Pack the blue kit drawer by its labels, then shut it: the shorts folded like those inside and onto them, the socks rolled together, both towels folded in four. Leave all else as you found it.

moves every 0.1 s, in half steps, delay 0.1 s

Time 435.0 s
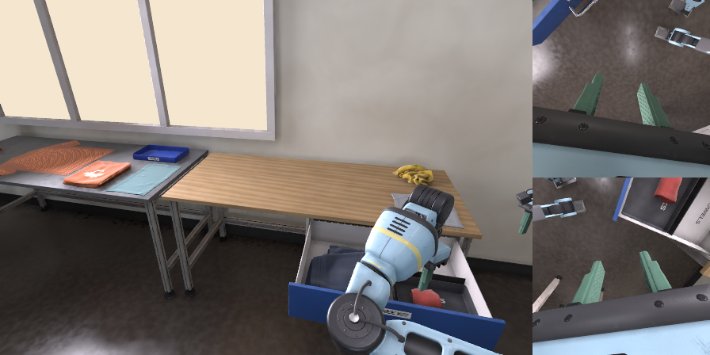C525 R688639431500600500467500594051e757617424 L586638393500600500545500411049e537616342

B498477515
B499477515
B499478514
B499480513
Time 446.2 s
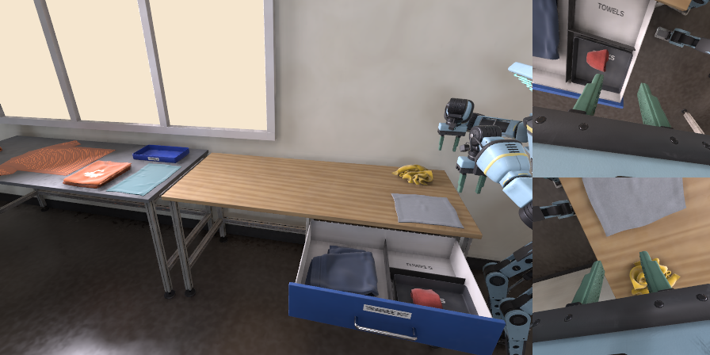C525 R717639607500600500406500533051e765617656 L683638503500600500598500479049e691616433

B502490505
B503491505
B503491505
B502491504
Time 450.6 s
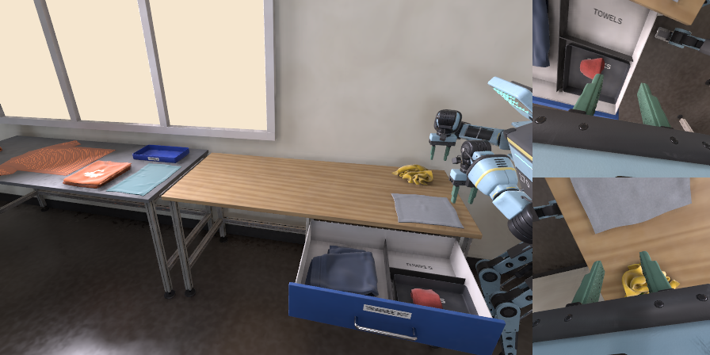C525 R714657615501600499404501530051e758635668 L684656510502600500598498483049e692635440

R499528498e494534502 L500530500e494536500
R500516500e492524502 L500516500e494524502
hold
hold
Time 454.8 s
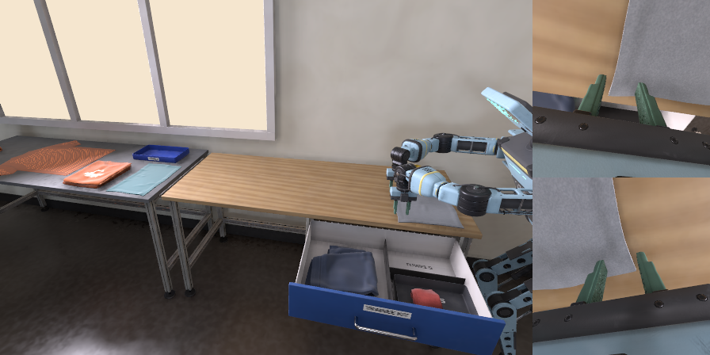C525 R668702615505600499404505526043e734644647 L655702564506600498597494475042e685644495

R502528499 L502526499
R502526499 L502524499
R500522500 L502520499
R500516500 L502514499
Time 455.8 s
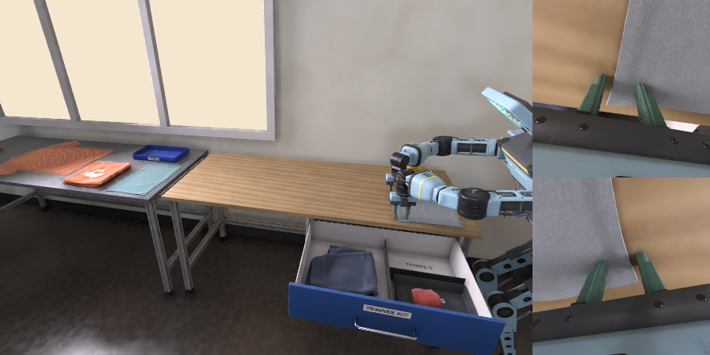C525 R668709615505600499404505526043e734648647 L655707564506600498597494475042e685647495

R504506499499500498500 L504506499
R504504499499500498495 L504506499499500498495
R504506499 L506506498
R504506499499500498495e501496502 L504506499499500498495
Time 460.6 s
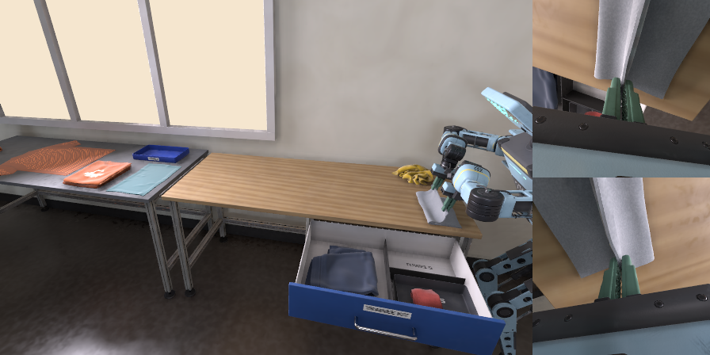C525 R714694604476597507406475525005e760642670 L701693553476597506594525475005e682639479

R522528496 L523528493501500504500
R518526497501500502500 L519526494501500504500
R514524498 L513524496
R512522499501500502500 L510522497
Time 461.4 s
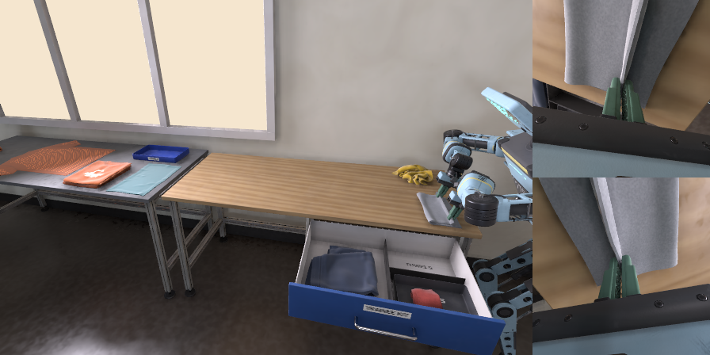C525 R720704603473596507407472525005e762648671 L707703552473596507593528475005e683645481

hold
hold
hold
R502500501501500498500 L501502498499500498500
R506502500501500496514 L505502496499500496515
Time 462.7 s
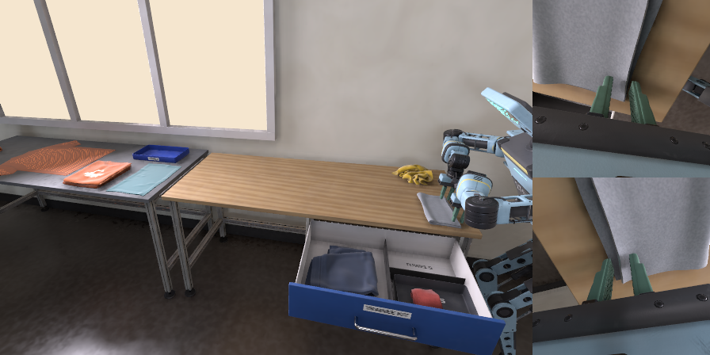C525 R729705601494600502404494526024e761647670 L715704550495600501596505474024e683648480

R522500496497500488500 L521502494497500488500
R522498496497500490500 L521498494498500492500
R519494494498500492500 L519494494498500494500
R517488495498500494505 L517488495498500494505
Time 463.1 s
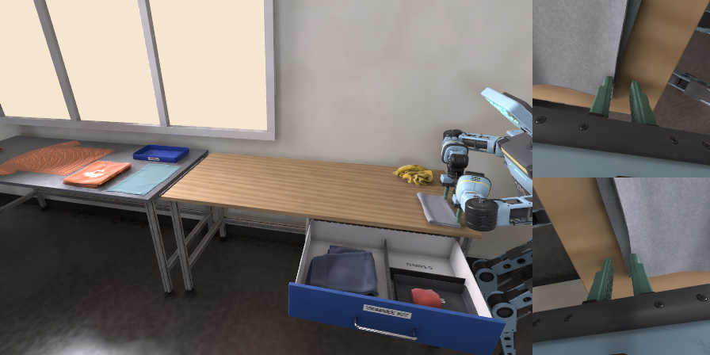C525 R733705600502600500403502526024e762647670 L720704548502600499597498474024e683649480

R513474496 L512474497
R508460500499500498505 L506462498499498498500
R500444508 L497454497499488498500
R491432517499500498504 L486452494500480500503
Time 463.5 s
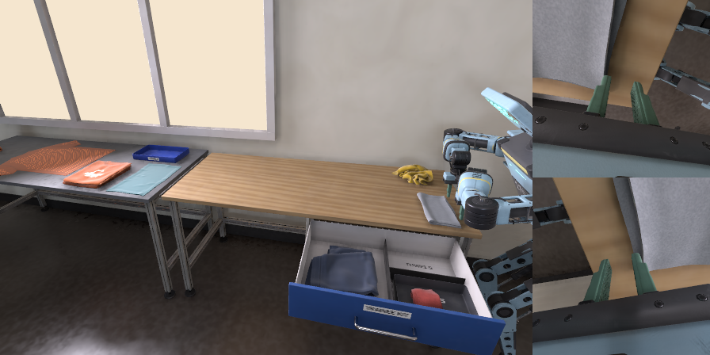C525 R736698599505600499404506526030e762643671 L722698547505600498597495476029e683646480

R483432526 L474458489500476500500
R477436536500500500504e522462512 L466464483500474500503
R473440543e524464510 L461470480500474500500
R472444546502500499504 L458476479500476500503
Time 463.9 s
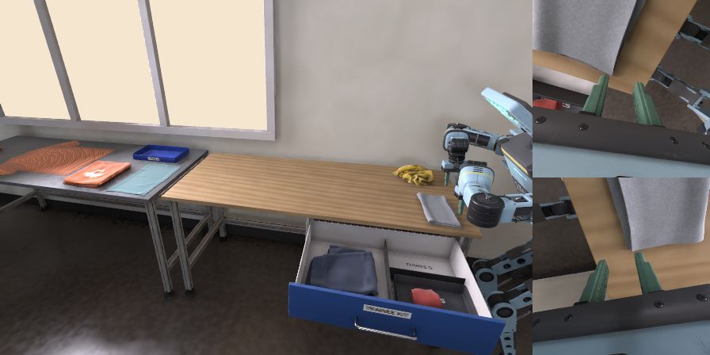C525 R732685605505600498404506526038e765637673 L717689545505600499600494492035e682642475

R470448548 L456480479500476500500
R470452553500500500504 L454480478500476500503
R470452555 L455482476498476501500
R472454552500500500503 L457482475499476502500
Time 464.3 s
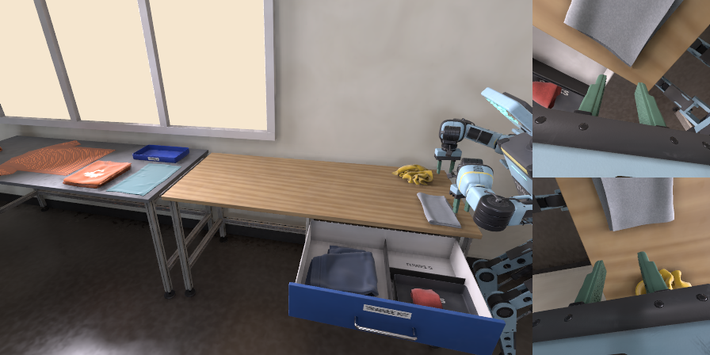C525 R725672617506600498404506526046e771631675 L706684539506600501599494513041e683638464

R475458549 L462482476501476502500
R478464544 L468484476500480500504e507484467
R484472536 L479486479500486500500
R489478526 L487488483500488500500
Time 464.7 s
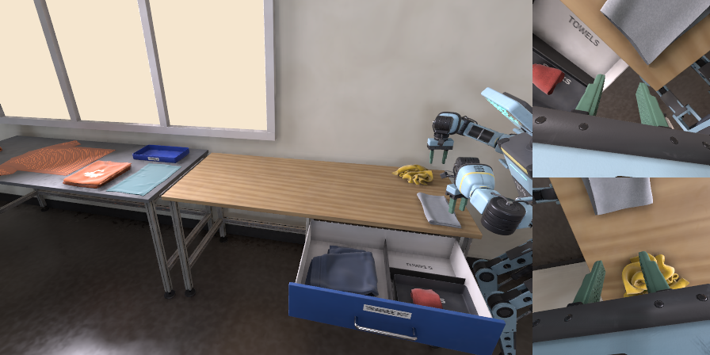C525 R719663628506600498404506526049e773628676 L698680534505600501595495529045e685636456

R494488514 L493492492
R499496502502500499504
R500500500
R500502500500500500497
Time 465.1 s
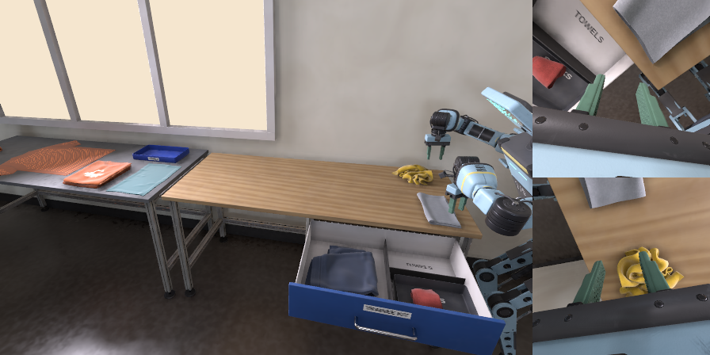C525 R718661630506600499404506526053e773628676 L697678532505600502594495533045e685635455

hold
R500500500
hold
hold
L500502506500494500500
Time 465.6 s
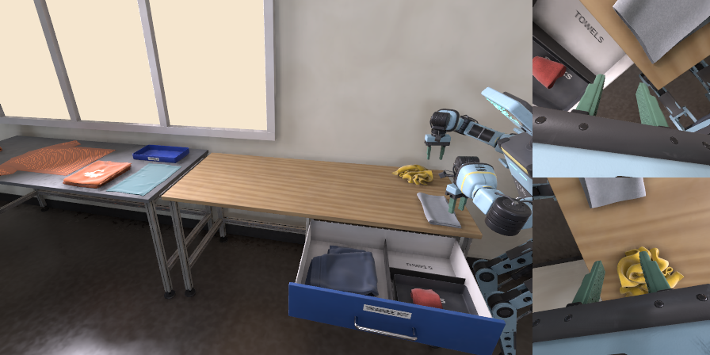C525 R718661630506600499404506526050e773628676 L697678532505600502594495533045e685635455

L500506513500488500500
L499510519500484500500
L500512523502480499500
L502516527502476499500
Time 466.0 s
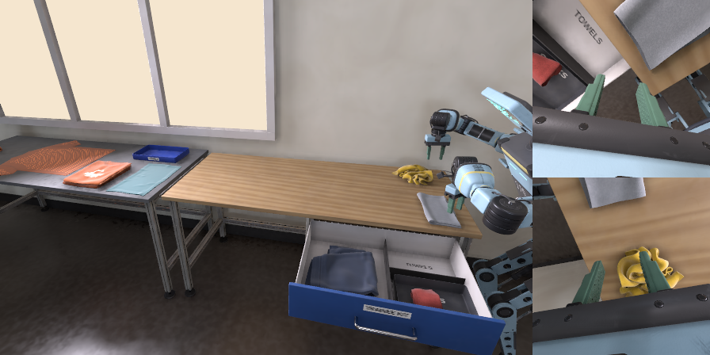C525 R718661630506600499404506526050e773628676 L697680536505600503590494544045e684636459

L502520529502474499500
L500526529501472498500
L502530529501468498500
L504532526502468499500
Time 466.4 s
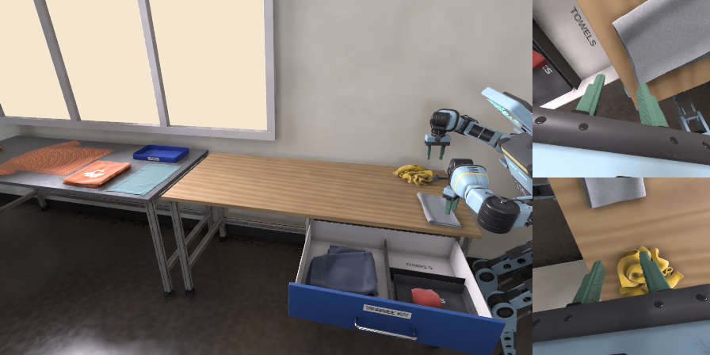C525 R718661630506600499404506526050e773628676 L697685542506600504580493560045e683638462

L503534524502468499500
L502536522504468499500
L501538518504468499500e500516508
L500538515502468499500
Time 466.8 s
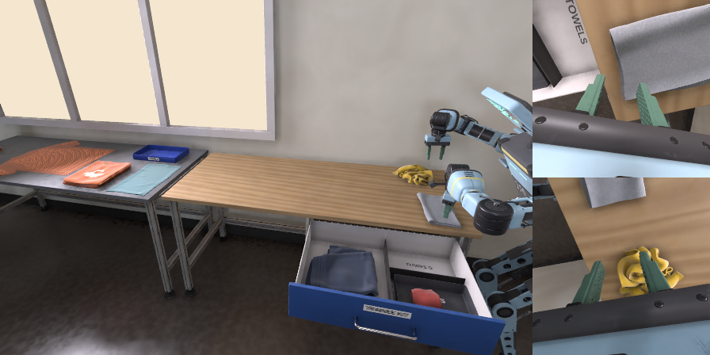C525 R718661630506600499404506526050e773628676 L698694548505600508559491580045e683644467

L501538512502468499500
L503538510501470498500
L502534508501472498500
L501532504502476499500
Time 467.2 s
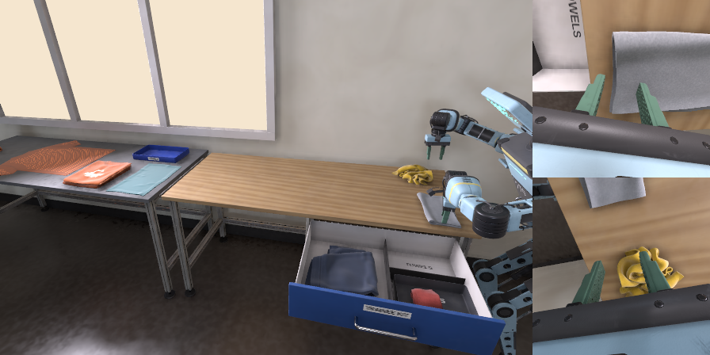C525 R718661630506600499404506526050e773628676 L698702550504599510539489592045e684649468

L501528502502480499500
L501522502502484499500
L498514501502488499500
L500508500500492500500
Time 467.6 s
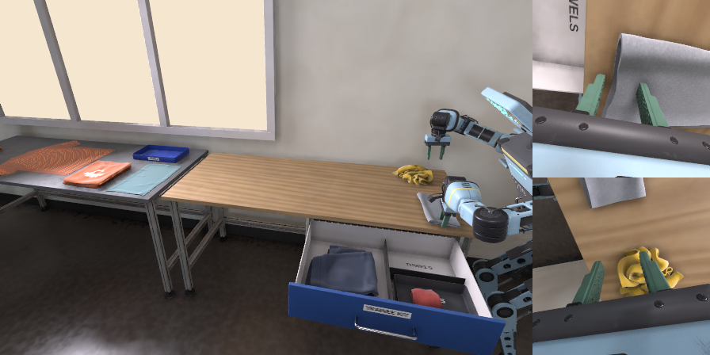C525 R718661630506600499404506526050e773628676 L698707550504599512527488596045e684652467

hold
hold
L502506499500500500496
L501508502502500499492
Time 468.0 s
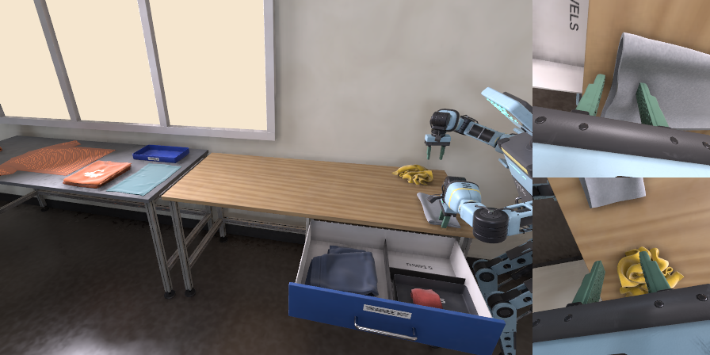C525 R718661630506600499404506526050e773628676 L698707550503599511525488596042e684652467

L501508504
L501508504499502498494
L502508506
L502508506500500500495
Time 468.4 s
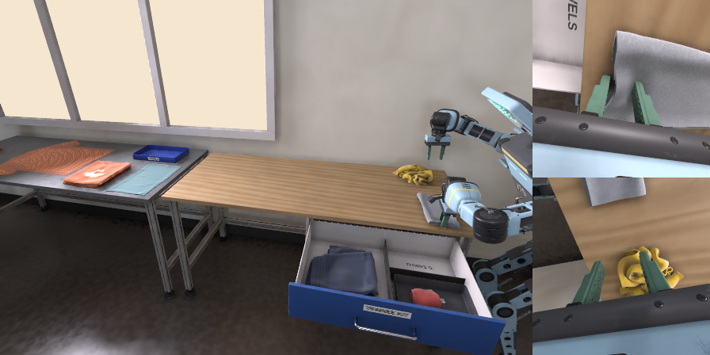C525 R718661630506600499404506526050e773628676 L698707551504599512526488596032e684652468

hold
L502508501500500500496
L501508504
L501510502499502498495
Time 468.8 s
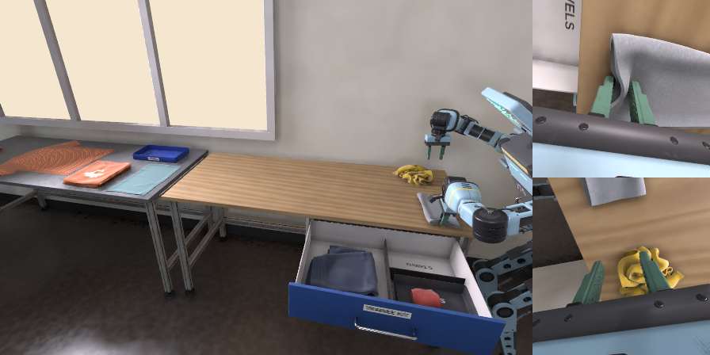C525 R719661630506600499404506526050e773628676 L698707552503599513525486596023e684653468

L503510503
L502510501500500500495
hold
L501510502498500499496
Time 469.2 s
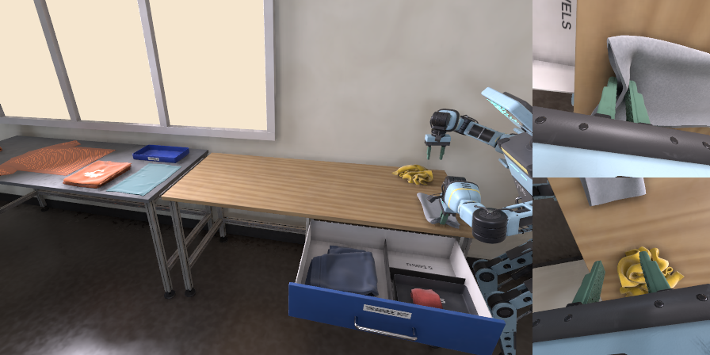C525 R719661630506600499404506526050e773628676 L699707553503599515525485596014e684653468

hold
L501512502498502501496
L502512501
L502512501500500500500
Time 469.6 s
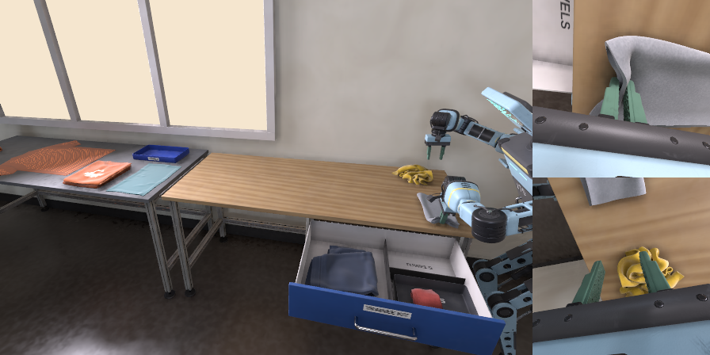C525 R719661630506600499404506526050e773628676 L699707554503599514526485596008e684653469

L503512503
L503512503
L501512504
hold
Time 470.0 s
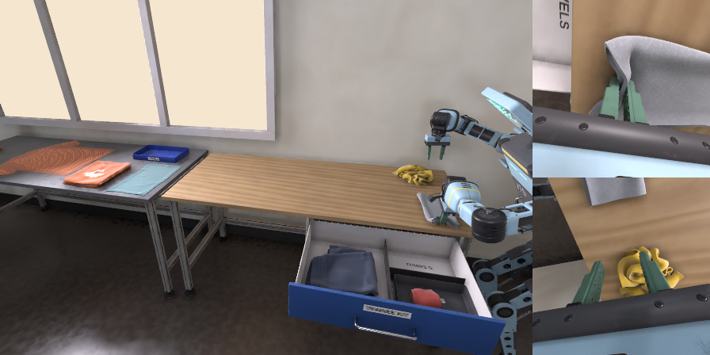C525 R719661630506600499404506526050e773628676 L699707554503599515525485596008e684653469

hold
hold
L501504502
L501496502
L501490504e497484509
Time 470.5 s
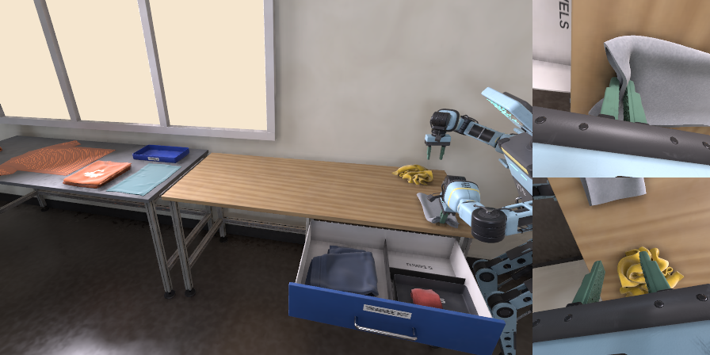C525 R718661630506600499404506526050e773628676 L699706554504599514525485596008e684653470

L502486506498500501500e496486507
L501490504e498494509
hold
hold
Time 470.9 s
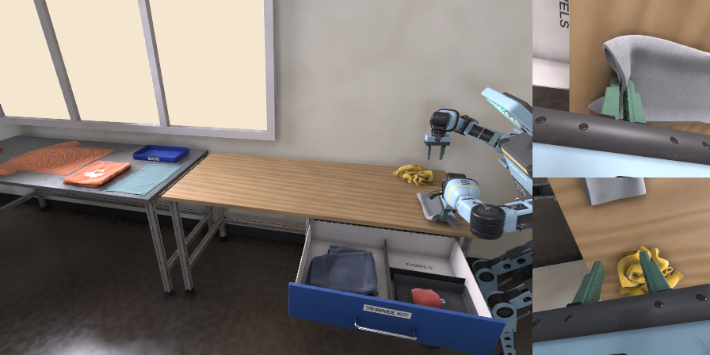C525 R718661630506600499404506526050e773628676 L699704555503599514525486596007e684651471

hold
L499500498 B500500499
L496500495 B499500496
L495500491500498500500 B499500493
L496500487500496500500 B499501490
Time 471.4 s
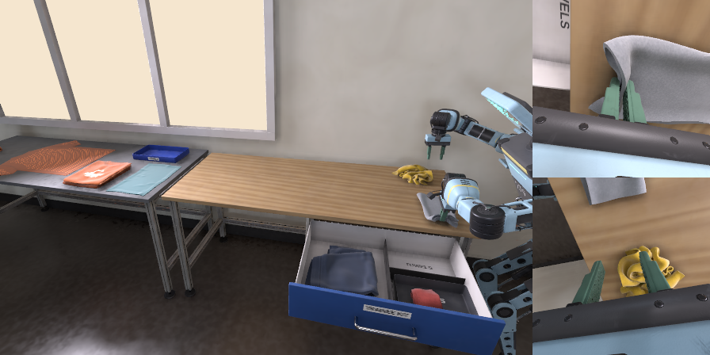C525 R719661631506600499404506527050e774628676 L699704555503599514526486596007e684651471

L495500483500494500500 B499501488
L491500480499494498500 B498500486
L491500478500494500500 B497500483
L490500478500492500500 B497501481
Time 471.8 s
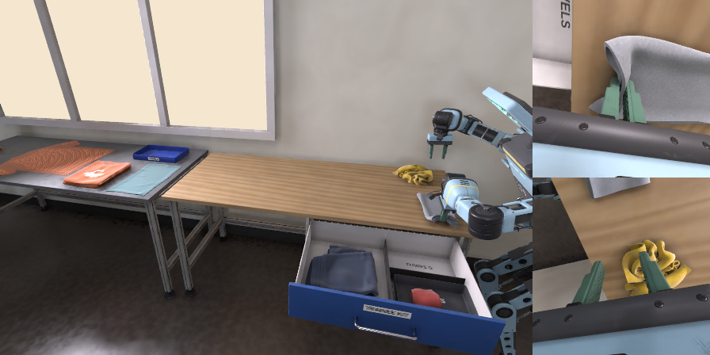C525 R724661634506600498405506530050e780628676 L699704555504599513525486596007e682651471

L491500474500492500500 B498501480
L489502472500492500500 B498501479
L487502473500490500500 B497501478
L489500472500490500500 B497501478
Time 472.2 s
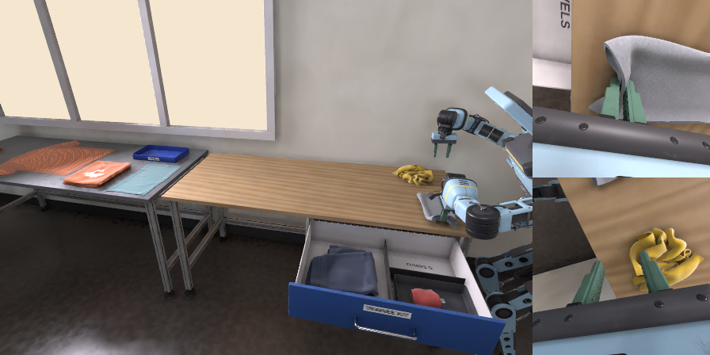C525 R733661638506600498407506537050e793628677 L699704555504599514525486596007e679651471

L489498470500492500500 B497501478
L487500471500492500500 B497501478
L489502472500492500500 B497501478
L489500474500492500500e503488474 B497500479
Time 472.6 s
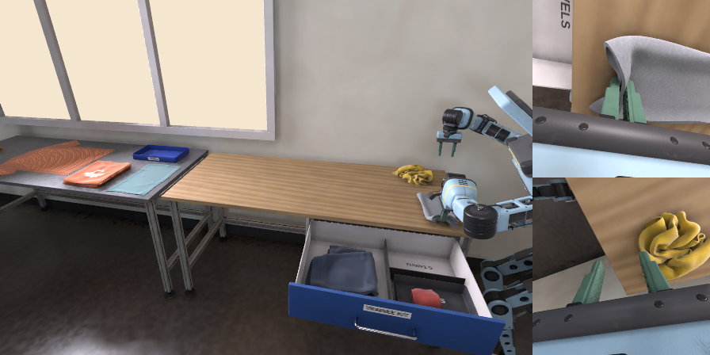C525 R740661641505600498410506543050e801628676 L699704554504599514525486596007e678651472

L490500476500492500500e502490474 B497500481
L490500478500492500500 B498501483
L491500480500494500500 B498501484
L492500482500494500500 B498501486
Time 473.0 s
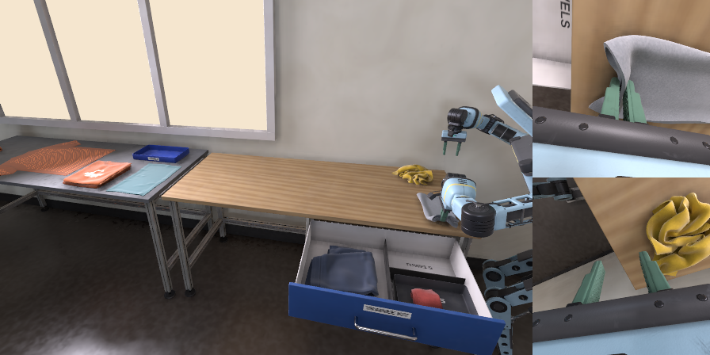C525 R748661644505600497413506548050e813628675 L699704555504599514525486596007e675650472

L495500487 B498500489
L497500490500496500500 B499500492
L498500492 B500500494
hold
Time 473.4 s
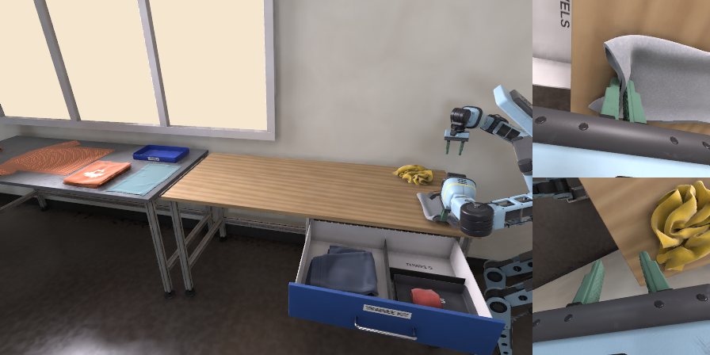C525 R752661646505600497414506551050e817628675 L699704555504599514525486596007e675649473

hold
hold
hold
L502494503
L501488506
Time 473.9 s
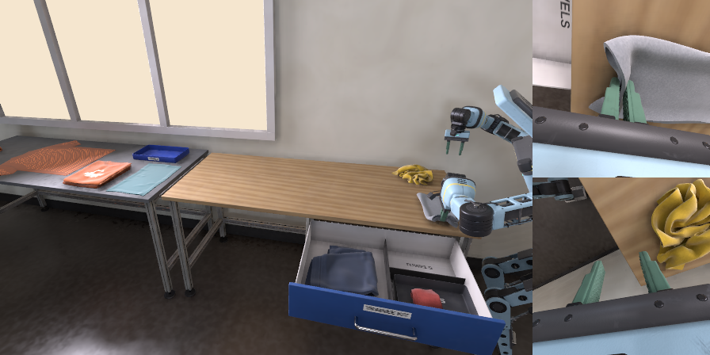C525 R752661646505600497414506551050e817628675 L699704555504599514525486596007e675649473

L503482508498500501500
L502480511
L502478515
L503476517497500499500
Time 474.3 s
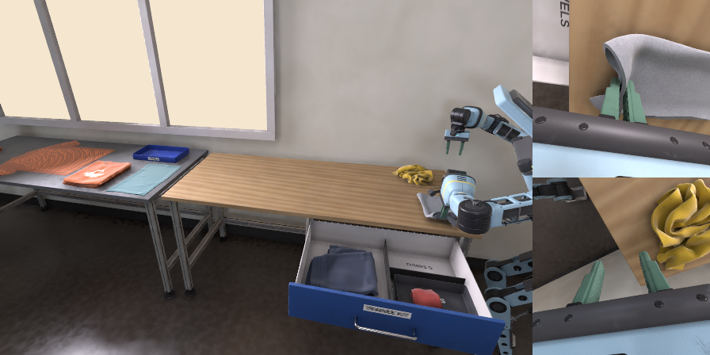C525 R752661646505600497414506551050e817628675 L700700557503599513525487596007e674647476

L506474520496500500500
L505472523
L507470526497500502500
L508470528
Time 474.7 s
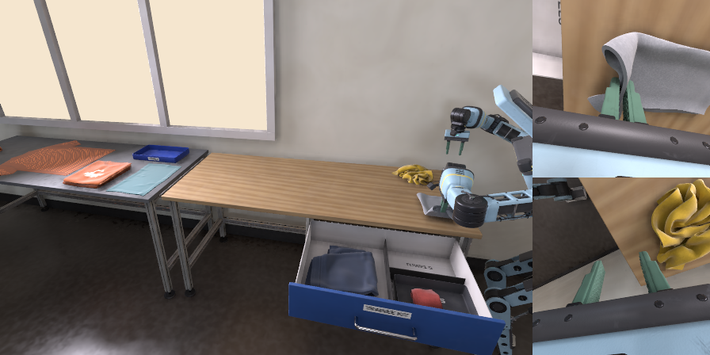C525 R752661646505600497414506551050e817628675 L701694561503599511525489596007e673644484

L509470532496500500500
L507472533494500501500
L508476535
L509478537497500502500
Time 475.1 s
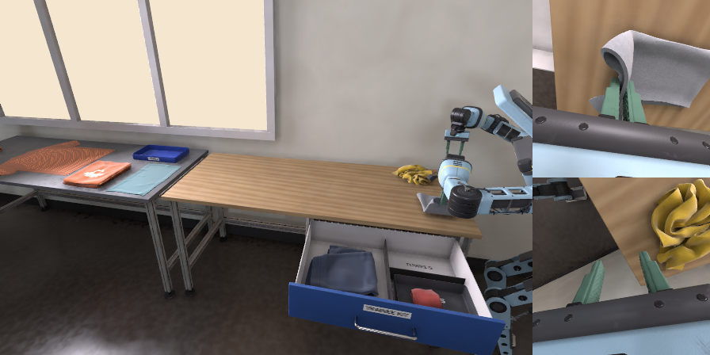C525 R752661646505600497414506551050e817628675 L703687569502600507525493596007e673641494

L509480537494500501500e508478554
L510484539494500501500e510478553
L509492541494500501500
L510496543494500501500
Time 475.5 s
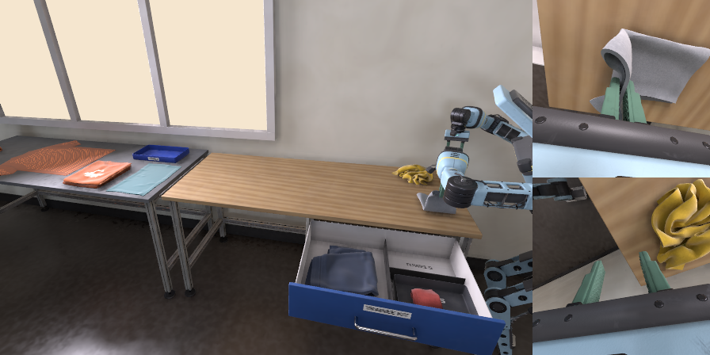C525 R752661646505600497414506551050e817628675 L705684577501600503525497597007e675637506

L510502543494500501500
L512506542493500504500
L511512540493500504500
L510516539494500501500
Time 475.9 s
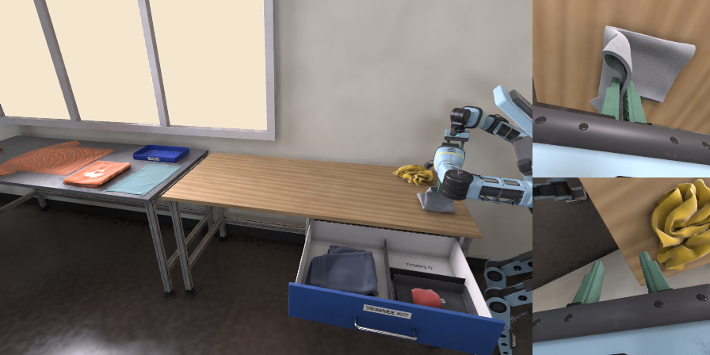C525 R752661646505600497414506551050e817628675 L708684587499600498525503597007e679637518

L509520537494500501500
L509522537494500501500
L508526535494500501500
L509528532
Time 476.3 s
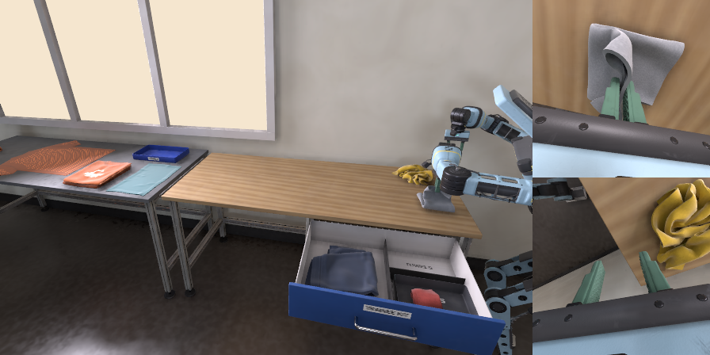C525 R752661646505600497414506551050e817628675 L710689595498600492525508596007e684639527

L507526531497502502500
L507526526495500503500
L507526522495500503500
L504524518496500500500
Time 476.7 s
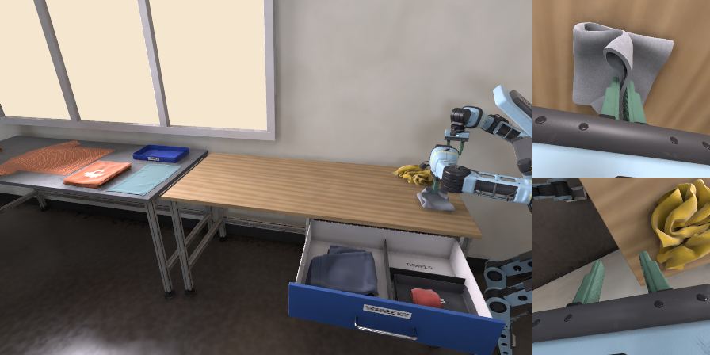C525 R752661646505600497414506551050e817628675 L711694601497599489525511596007e688641533

L502522515e513502518
L502520511498500501500
L501516506
L503514505498500501500
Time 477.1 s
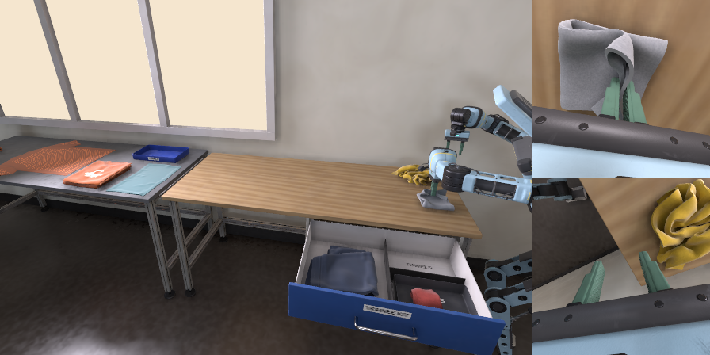C525 R752661646505600497414506551050e817628675 L712700604496599487525514596007e692643537

hold
L500502500
hold
hold
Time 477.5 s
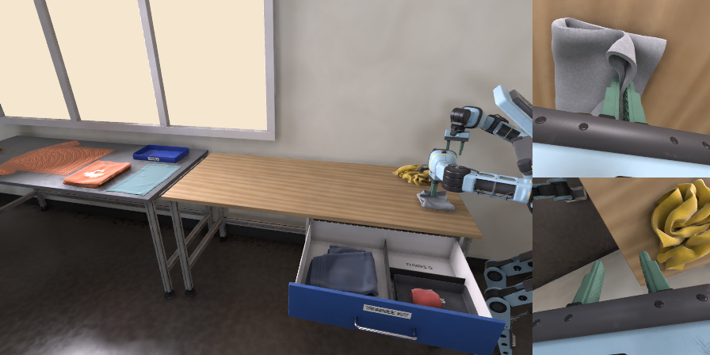C525 R752661646505600497414506551050e817628675 L712701605496599486525514596007e692643538

L500502504
L501504506500500500511
L504504510
L506502513502500499515
L513500513506500499500
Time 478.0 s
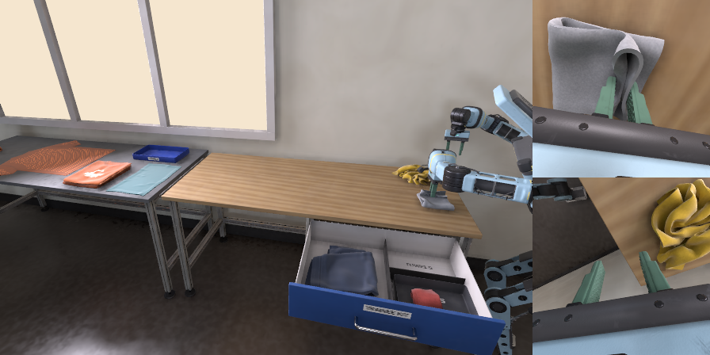C525 R752661646505600497414506551050e817628675 L712702606496599486525514596018e693643539

L520500513508500497504
L525500510508500497500
L527500509509500499500
L527500509509500499500
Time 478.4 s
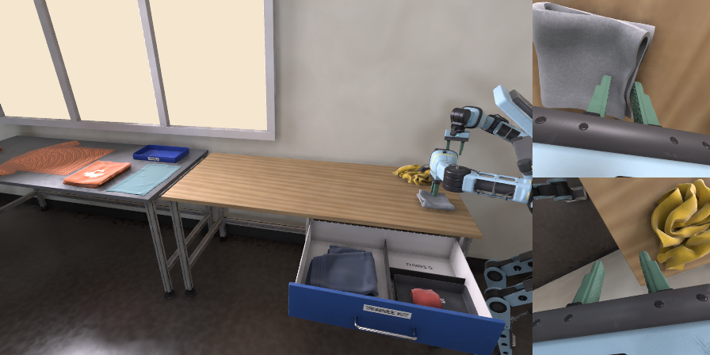C525 R752661646505600497414506551050e817628675 L717702609498600492525508596030e694645540

L530502510508500497500
L530502510510500496500
L528502511510500496505
L524500511508500497500
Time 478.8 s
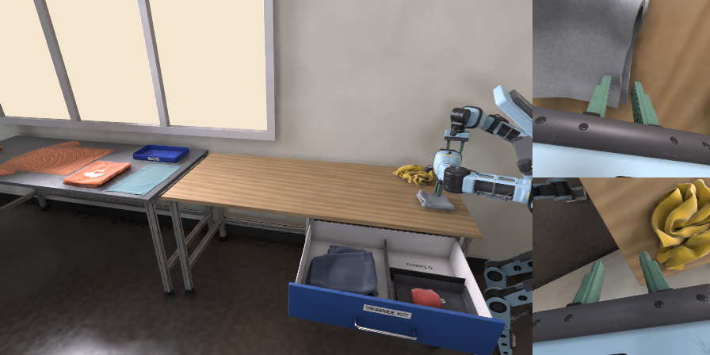C525 R752661646505600497414506551050e817628675 L723702611499600498525502597030e694646540

L521498515506500499500
L518496517
L513490518502500499500
L503476512
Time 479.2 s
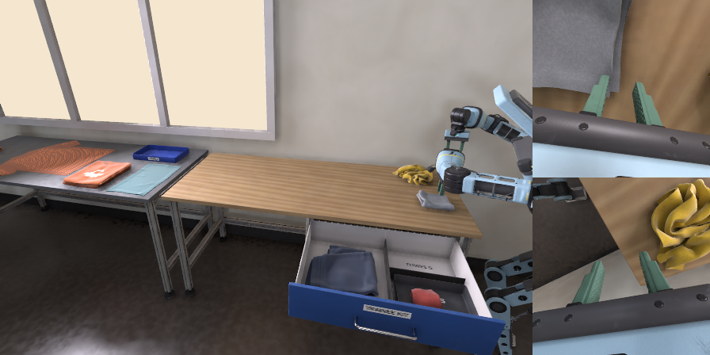C525 R752661646505600497414506551050e817628675 L728702614500600502525498597035e696646542

L494464506500500500505e499474503
L486464497497500502500
L476470492494500501507
L465480486491500501500
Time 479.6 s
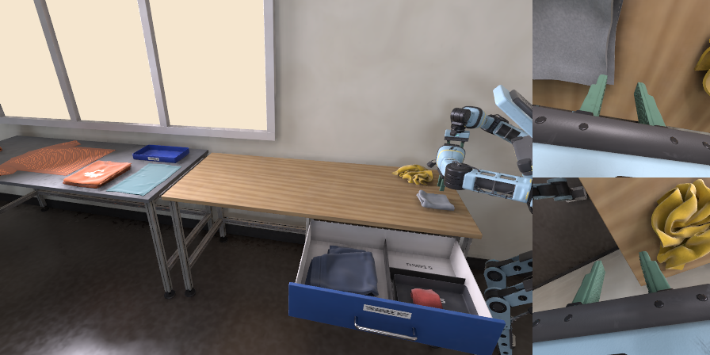C525 R752661646505600497414506551050e817628675 L726694615500600501525499597044e696641543

L461486482490500504505
L459494481490500504500
L459498481491500501503
L466504484492500503500
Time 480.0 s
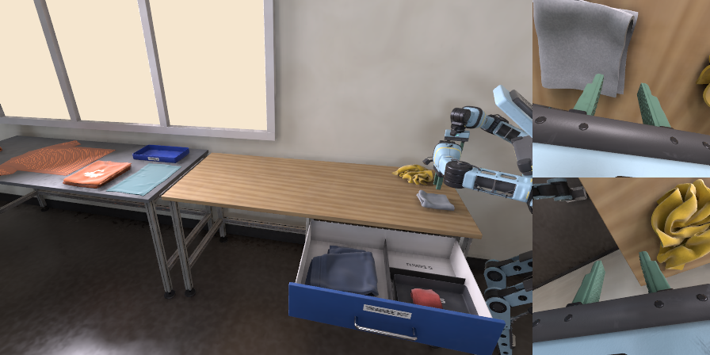C525 R752661646505600497414506551050e817628675 L719692612498600495525505597049e695640541

L476506489495500503500
L489504493
hold
hold
